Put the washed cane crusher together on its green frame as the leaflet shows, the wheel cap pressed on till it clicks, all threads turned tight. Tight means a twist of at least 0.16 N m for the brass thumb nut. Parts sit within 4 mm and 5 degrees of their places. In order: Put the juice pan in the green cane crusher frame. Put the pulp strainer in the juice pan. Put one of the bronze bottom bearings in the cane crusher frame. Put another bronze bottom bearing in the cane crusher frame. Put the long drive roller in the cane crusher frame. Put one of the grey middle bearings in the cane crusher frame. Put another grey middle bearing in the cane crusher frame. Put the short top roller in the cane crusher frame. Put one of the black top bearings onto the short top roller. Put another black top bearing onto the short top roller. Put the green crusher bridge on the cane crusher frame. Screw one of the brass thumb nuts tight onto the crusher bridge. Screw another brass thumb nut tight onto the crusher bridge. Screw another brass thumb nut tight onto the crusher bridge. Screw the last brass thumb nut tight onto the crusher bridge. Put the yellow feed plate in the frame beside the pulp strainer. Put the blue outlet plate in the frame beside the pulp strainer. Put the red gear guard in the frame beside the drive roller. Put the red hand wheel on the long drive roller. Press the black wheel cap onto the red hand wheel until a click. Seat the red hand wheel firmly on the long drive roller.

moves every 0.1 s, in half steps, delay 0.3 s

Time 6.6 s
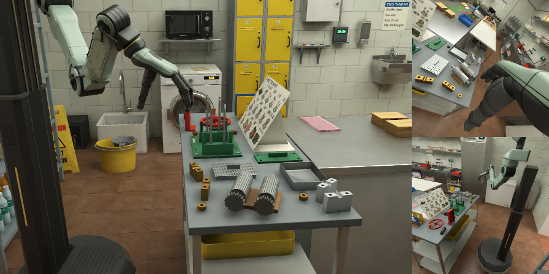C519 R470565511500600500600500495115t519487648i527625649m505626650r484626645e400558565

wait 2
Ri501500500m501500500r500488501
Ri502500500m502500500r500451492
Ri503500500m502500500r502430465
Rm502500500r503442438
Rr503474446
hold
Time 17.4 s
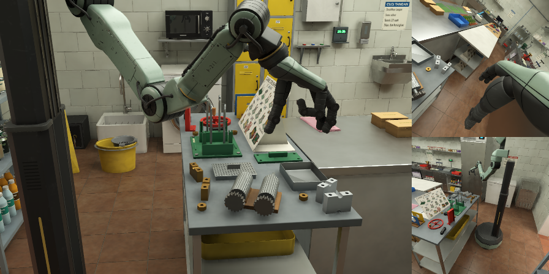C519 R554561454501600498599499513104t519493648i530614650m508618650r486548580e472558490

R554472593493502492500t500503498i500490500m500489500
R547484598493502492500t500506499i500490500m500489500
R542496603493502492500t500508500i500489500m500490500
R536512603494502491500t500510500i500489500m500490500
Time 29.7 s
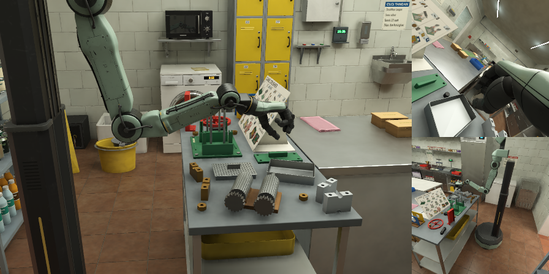C519 R567607570546589505584455529024t519535649i530578650m508577649r487548579e434591544

R484542507505536505500
R484544507505536505500
R484546507505534505500
R487544505503532505500
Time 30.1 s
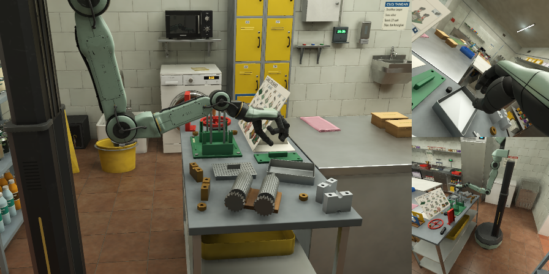C519 R563616571543590498590457504024t519535649i530578650m508577649r487548579e429592545

R487542503504528503500
R489540502504522503500
R491538502502514502500
R496532501500508502500
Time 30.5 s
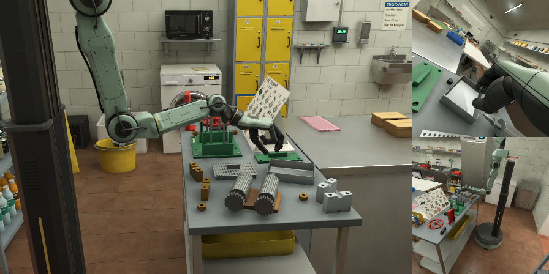C519 R560624572539592491590460483024t519535649i530578650m508577649r487548579e429592547

R496524499
R498514500
hold
R500500500
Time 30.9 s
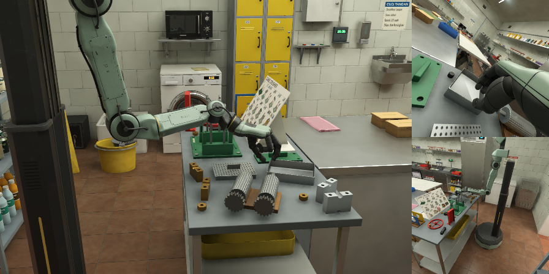C519 R558632572537592489588461474024t519535649i530578650m508577649r487548579e430592548

hold
hold
R503512513t500504500i500497500m500497500
R508526522502498498500t500506500i500496500m500496500
R508534520i500496500m500496500
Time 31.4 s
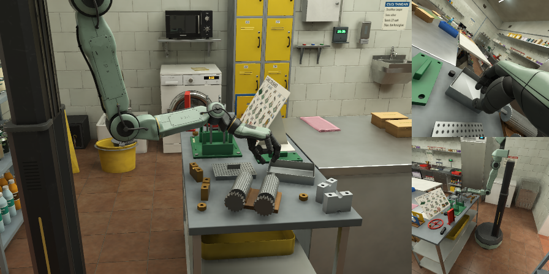C519 R558633572537592489588461474024t519535649i530578650m508577649r487548579e430592548

R504536511t500505500i500495500m500496500
R501528504t500505500i500495500m500496500
R500518500t500505500i500495500m500496500
Rt500505500i500495500m500496500
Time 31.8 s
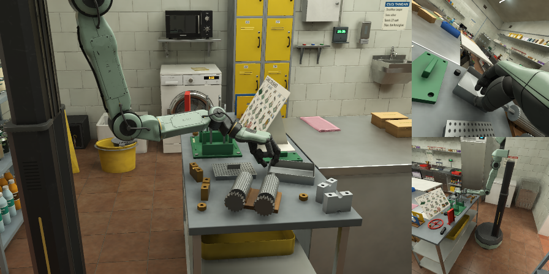C519 R559640576538592490588461475013t520541649i530573650m508573649r487548579e432591550

R498502500t500505500i500495500m500496500
Rt500500499i500495500m500496500
Rt500502499i500499499m501500500
Rt501514495i498493497m500495497r500500498
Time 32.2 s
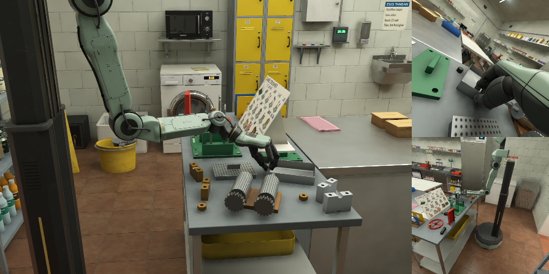C519 R559642576538592490588461475002t520546649i531567650m508568650r487548579e432591550

Rt503528489i497488495m499490494r500500496
Rt504535484i497484493m498485492
Rt504533485i497483493r500500496
Rm499485492r500500497
